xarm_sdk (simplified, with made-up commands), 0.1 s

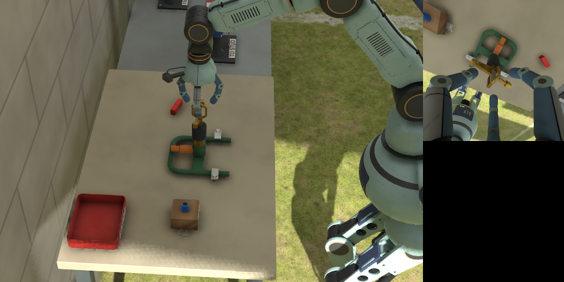R 541 57 1053, 0 0 -100, 6 -100 0, 64, tips 0 -40 146, 34 20 147, -35 20 147. Base. Camera 310 1494 2265, 10 -73 -68, -99 -15 1
arm.set_servo_cartesian([540.7, 56.6, 1053.1, -179.9, 0.1, 3.2])
arm.set_gripper_position(382)
arm.move_thumb(0.0, -39.5, 146.3)
arm.move_index(34.4, 20.2, 146.9)
arm.move_middle(-34.7, 20.3, 146.6)
base.move(0.0, 0.0, 0.0)

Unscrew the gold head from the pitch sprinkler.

arm.set_servo_cartesian([540.7, 56.6, 1051.6, -179.9, 0.1, -21.7])
arm.set_gripper_position(384)
arm.move_thumb(0.0, -40.0, 146.3)
arm.move_index(35.2, 20.2, 146.8)
arm.move_middle(-34.6, 20.3, 146.7)
base.move(-0.2, -0.1, 0.0)
